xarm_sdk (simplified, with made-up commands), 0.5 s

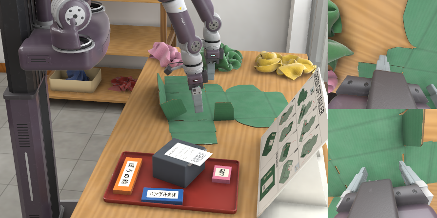R 459 -46 38, 13 0 -99, 4 -100 0, 94. L 527 201 30, 0 0 -100, 4 -100 0, 0. Base. Camera 326 -1778 896, 1 89 -45, 100 -1 0
right.set_servo_cartesian([459.1, -45.8, 37.5, 179.9, -7.5, 2.3])
right.set_gripper_position(846)
left.set_servo_cartesian([527.2, 200.7, 29.6, 179.8, 0.0, 2.5])
left.set_gripper_position(0)
base.move(0.0, 0.0, 0.0)

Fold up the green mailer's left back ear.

right.set_servo_cartesian([458.1, -46.6, 11.3, 180.1, -7.8, 2.3])
left.set_servo_cartesian([528.7, 205.8, 8.3, 180.1, -0.3, 2.5])
left.set_gripper_position(1)
